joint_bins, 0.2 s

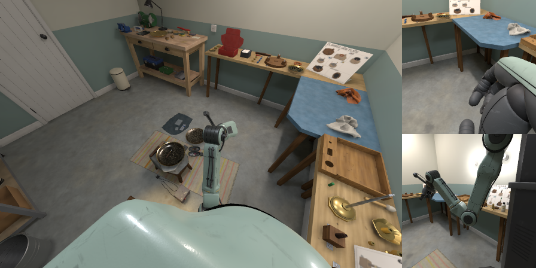R joints -39 13 129 -23 -96 69, 549 299 194, 30 51 -81, 86 -50 0, 13, tips 22 34 129, 23 80 131, 8 52 90, -13 48 79. Torso joints 594. Base. Head 41 50. Camera 89 51 770, 48 42 -77, 66 -75 0

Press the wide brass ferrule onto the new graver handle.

128 128 128 128 128 128 31 128 128 128 128 128 128 128 128 128 128 128 128 128 152 128 124 128 128
